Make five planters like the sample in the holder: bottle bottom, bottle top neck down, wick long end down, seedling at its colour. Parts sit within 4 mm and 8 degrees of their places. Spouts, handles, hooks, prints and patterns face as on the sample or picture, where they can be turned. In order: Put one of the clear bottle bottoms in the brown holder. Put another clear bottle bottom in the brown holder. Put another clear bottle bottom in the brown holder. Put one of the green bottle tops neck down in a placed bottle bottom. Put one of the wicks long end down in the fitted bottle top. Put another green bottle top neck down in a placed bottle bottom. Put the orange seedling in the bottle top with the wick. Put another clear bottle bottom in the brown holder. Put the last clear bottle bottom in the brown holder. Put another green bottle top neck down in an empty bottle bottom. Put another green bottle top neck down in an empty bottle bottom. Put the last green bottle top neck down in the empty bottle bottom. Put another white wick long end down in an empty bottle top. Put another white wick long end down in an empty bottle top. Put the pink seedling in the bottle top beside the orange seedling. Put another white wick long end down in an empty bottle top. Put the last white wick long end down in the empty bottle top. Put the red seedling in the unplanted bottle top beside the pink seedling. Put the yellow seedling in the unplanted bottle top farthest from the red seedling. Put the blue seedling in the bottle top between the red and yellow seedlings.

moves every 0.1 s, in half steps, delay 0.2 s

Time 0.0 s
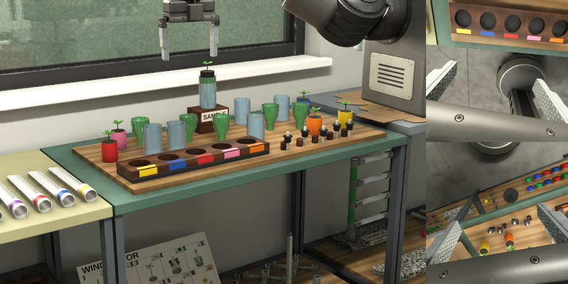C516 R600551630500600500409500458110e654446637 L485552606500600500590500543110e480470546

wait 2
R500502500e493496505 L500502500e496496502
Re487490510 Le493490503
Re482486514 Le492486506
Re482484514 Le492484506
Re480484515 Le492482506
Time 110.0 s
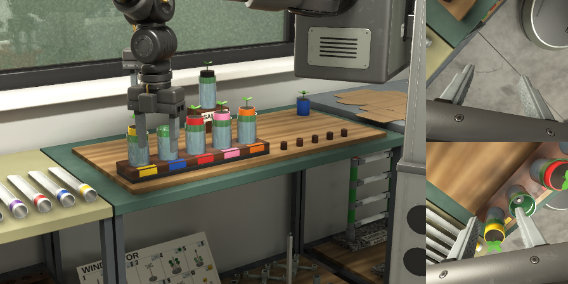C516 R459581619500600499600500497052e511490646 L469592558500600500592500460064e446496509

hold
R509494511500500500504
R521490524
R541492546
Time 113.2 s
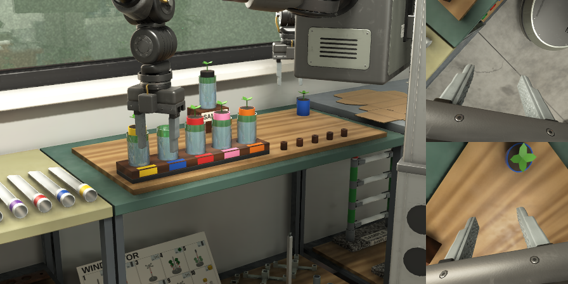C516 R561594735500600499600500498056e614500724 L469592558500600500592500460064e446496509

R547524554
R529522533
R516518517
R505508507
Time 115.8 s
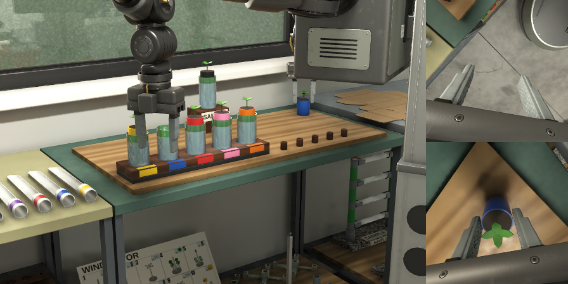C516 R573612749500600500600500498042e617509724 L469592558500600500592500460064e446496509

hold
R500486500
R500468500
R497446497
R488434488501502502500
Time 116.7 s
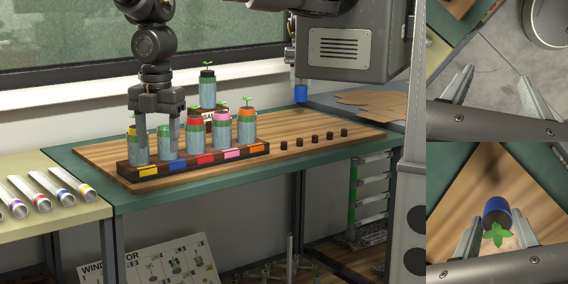C516 R568598744500600500600500495042e621505723 L470592558500600500592500460064e446496509

R416468418500516500500e432480505
R419472417500516500500e423478502
R418474415498516501500e419478499
R418476413498516501500e413474495
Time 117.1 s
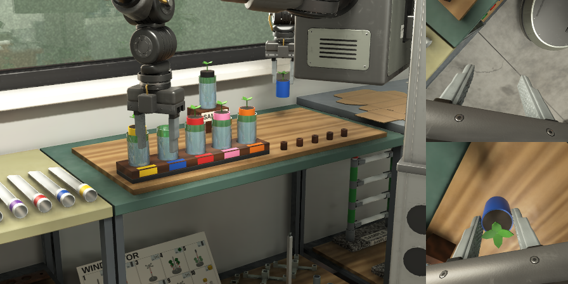C516 R551591729500600501599500484042e610502725 L469592558500600500592500460064e446496509

R422478414497516499500e408468489
R421474412498516501500e407470485
R426478412500518500500e407480481
R424476408500518500500e401468472
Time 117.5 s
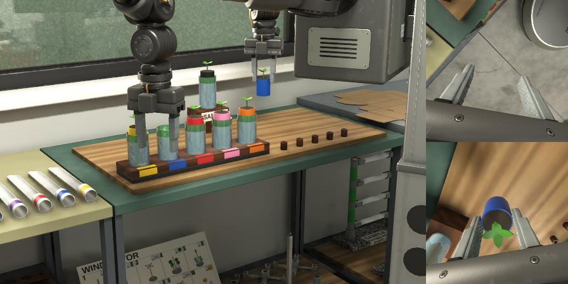C516 R535587711500600500596500473042e592496724 L469592558500600500592500460064e446496509

R427478409500516500500e403464465
R427476409500516500500e405470460
R430478406498516501500e407482455
R430478406498518501500e409482449
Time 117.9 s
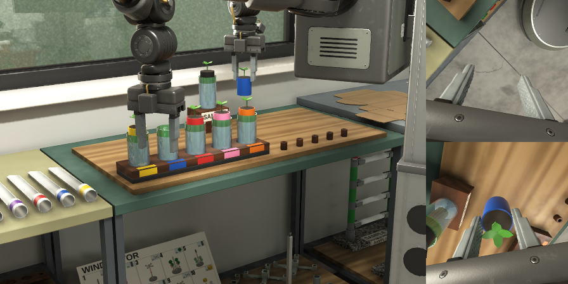C516 R519582693500600501592500461042e572490718 L469592558500600500592500460064e446496509

R431476403500518500500e407476439
R433476404500516500500e413466433
R434476400498516501500e418472428
R436478401498516501500e424482428
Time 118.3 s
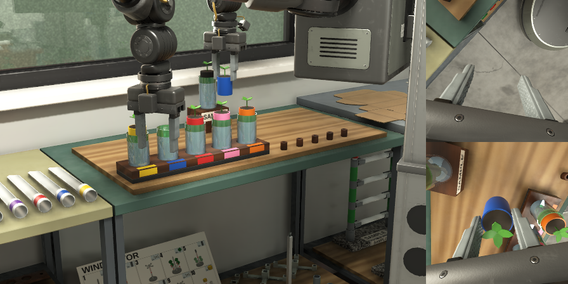C516 R505577673500600500587500450042e553486708 L469592558500600500592500460064e446496509

R436476401500516500500
R439478402500516500500
R440478399500516500500
R443478396498516501500e441480406
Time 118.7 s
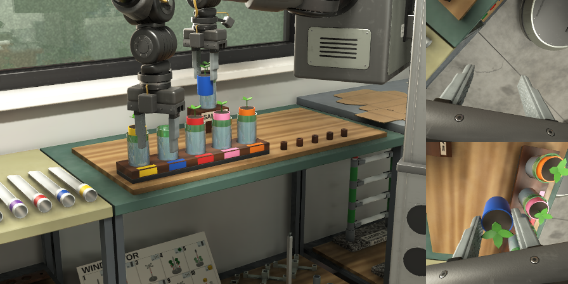C516 R492573653500600500580500441042e536481693 L469592558500600500592500460064e446496509

R444484398500516500500e446476397
R444490398501516502500e450488397
R449512400501516502500e452516403
R455532408498514501500e458530411
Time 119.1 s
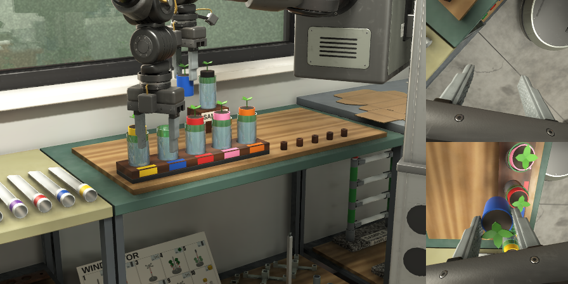C516 R480569632501600500573500431042e523478673 L469592558500600500592500460064e446496509

R467552433498510501500e465546432
R479558461501506502500e477548460
R493550483501504502500e487540484
R498534496e493526494
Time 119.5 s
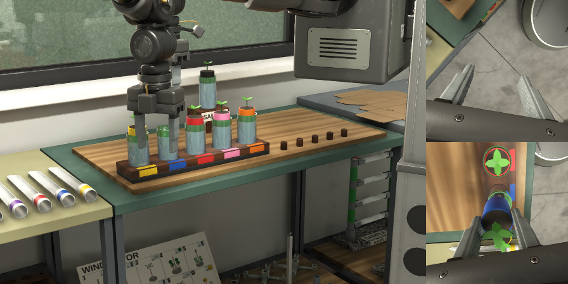C516 R471576615500600500567500425042e514483655 L469592558500600500592500460064e446496509

R501516502e498510501
hold
hold
hold
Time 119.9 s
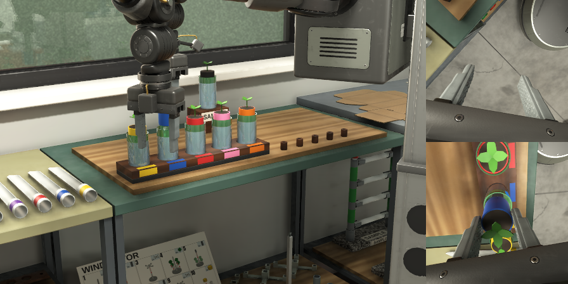C516 R471583614500600500565500424042e512489652 L469592558500600500592500460064e446496509

R500508500
R499520498
R499536498
R500542500
R500540500
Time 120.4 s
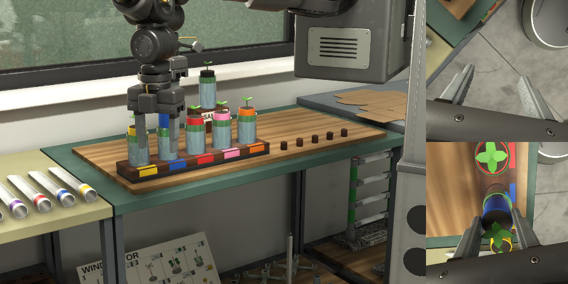C516 R471585614500600500566500424042e512491652 L469592558500600500592500460064e446496509

R500530500
R500518500
R502510499500500500510
R502504499
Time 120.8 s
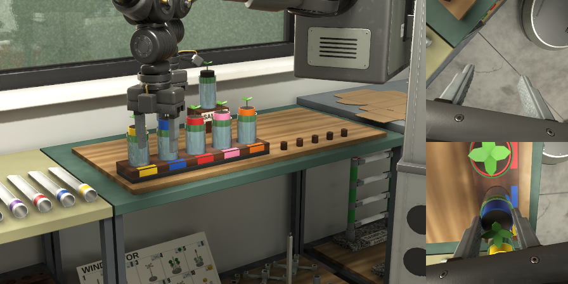C516 R470593614500600500566500424042e511497652 L469592558500600500592500460064e446496509

hold
hold
hold
hold
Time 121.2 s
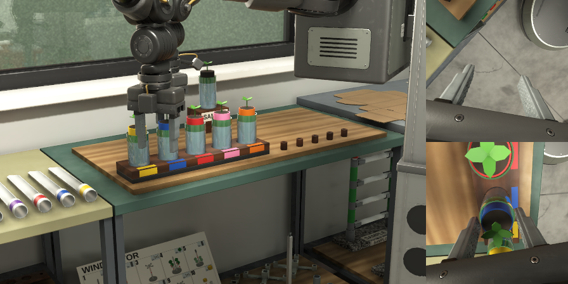C516 R470594614500600500566500424052e511498651 L469592558500600500592500460064e446496509

R500488500 L499490492500500500540
R500474500 L499476483500500500540
R503452501 L499454466500500500540
R508434503 L497436451500500500538
R524424511e518440527 L496426443e525442424
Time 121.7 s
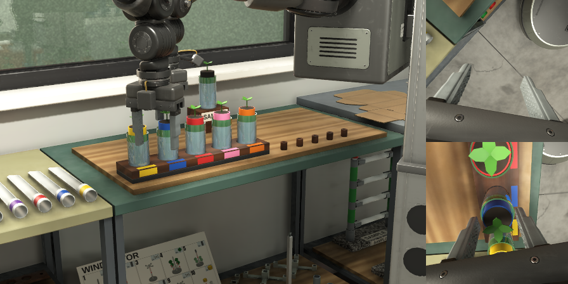C516 R470591614500600500566500424052e511496652 L469589556500600500592500460080e447495507

R545426520e526438546 L495424441e533430430
R561436531e532446560 L497432451e534438436
R567446535499500498540e534456564 L499444461e529456446
R562460533499500498540e532466554 L499464472
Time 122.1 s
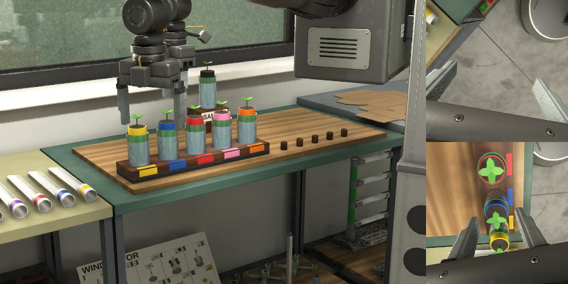C516 R476576617499600500566501424052e515485657 L468574544500600500592500460110e451483493

R550470525499500498540 L497478482
R533480516499500498540
R521488508 L499496498
R510494504 L500500500
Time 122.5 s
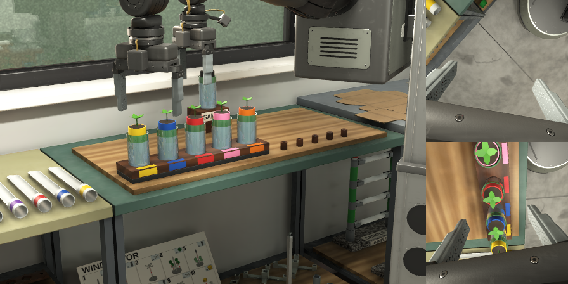C516 R488568622500600500566500425092e521478668 L468567539500600500592500460110e456477483

R503498503
hold
hold
hold
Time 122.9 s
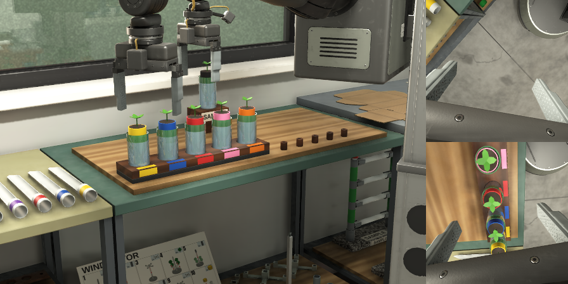C516 R490567623500600500566500425110e523476671 L468567539500600500592500460110e456477483

hold
hold
hold
hold
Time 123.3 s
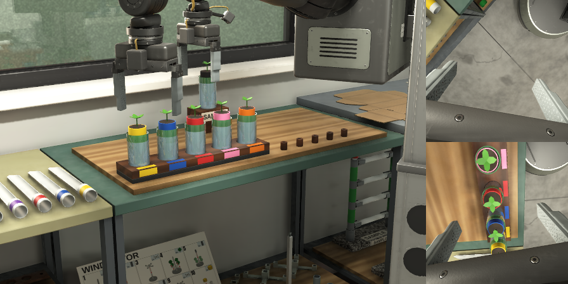C516 R490567623500600500566500424110e523477671 L467567539500600500592500460110e456477483

hold
hold
hold
hold
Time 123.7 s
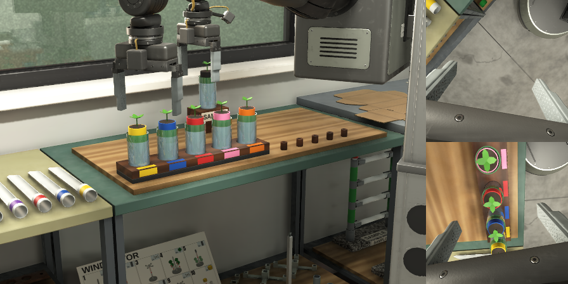C516 R490567623500600500566500424110e523477671 L468567539500600500592500460110e456477483

done
